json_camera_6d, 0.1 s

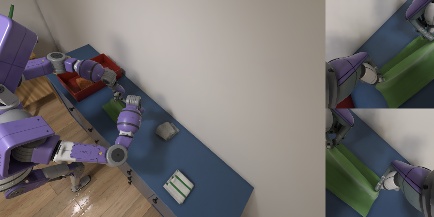R -191 62 1053, -38 74 56, 48 -36 80, 0, tips 6 50 123, 19 37 120, 6 47 63, -10 43 56. L -321 -62 1104, -46 66 59, -66 20 -73, 0, tips 18 -42 125, 17 -51 126, 6 -45 63, -10 -43 56. Base. Camera 1000, 16 -53 -83
{"right": {"position": [-0.191, 0.062, 1.053], "rotation": [-0.790, -0.573, 0.218, 0.481, -0.359, 0.800], "gripper": 0.000, "thumb": [0.006, 0.050, 0.123], "index": [0.019, 0.037, 0.120], "middle": [0.006, 0.047, 0.063], "ring": [-0.010, 0.043, 0.056]}, "left": {"position": [-0.321, -0.062, 1.104], "rotation": [0.598, 0.724, -0.344, -0.657, 0.197, -0.727], "gripper": 0.000, "thumb": [0.018, -0.042, 0.125], "index": [0.017, -0.051, 0.126], "middle": [0.006, -0.045, 0.063], "ring": [-0.010, -0.043, 0.056]}, "base": [0.000, 0.000, 0.000]}

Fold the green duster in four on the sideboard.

{"right": {"position": [-0.189, 0.064, 1.061], "rotation": [-0.790, -0.575, 0.215, 0.473, -0.347, 0.810], "gripper": 0.000, "thumb": [0.017, 0.069, 0.115], "index": [0.021, 0.028, 0.115], "middle": [0.007, 0.045, 0.063], "ring": [-0.010, 0.042, 0.056]}, "left": {"position": [-0.320, -0.060, 1.114], "rotation": [0.598, 0.724, -0.343, -0.650, 0.188, -0.736], "gripper": 0.000, "thumb": [0.017, -0.064, 0.115], "index": [0.021, -0.028, 0.115], "middle": [0.006, -0.044, 0.064], "ring": [-0.010, -0.043, 0.056]}, "base": [0.000, 0.000, 0.000]}
